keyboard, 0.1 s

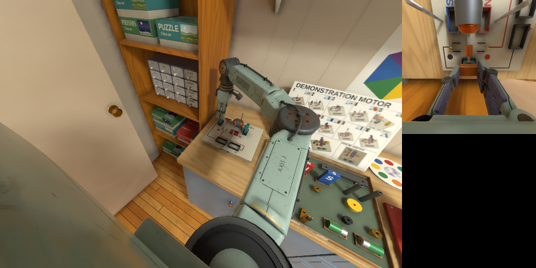R 120 460 605, -1 100 0, -52 0 -85, 36. Base. Camera 560, 0 72 69, 100 0 0

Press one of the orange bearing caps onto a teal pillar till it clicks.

> r1 x10
